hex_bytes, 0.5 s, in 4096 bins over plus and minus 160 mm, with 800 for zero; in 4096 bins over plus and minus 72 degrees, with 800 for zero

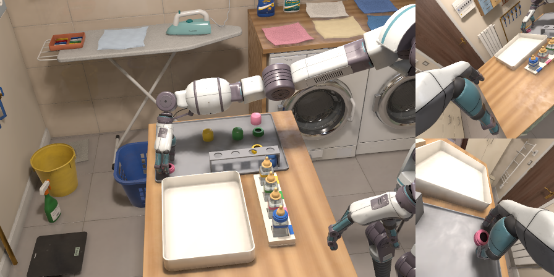R -238 1230 1476, 0 100 0, -28 0 -96, 60, tips 21 18 153, 30 98 154, 6 98 154. L 324 917 771, 0 100 -1, 99 0 -13, 119, tips 21 14 152, 30 -130 154, 6 -130 154. Base. Camera 1268, -4 60 80, 100 6 0

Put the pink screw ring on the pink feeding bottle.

7FC80488C8057FF8007F580A811803800800800800800800800800800800800800000800800800800800800800800800800800800
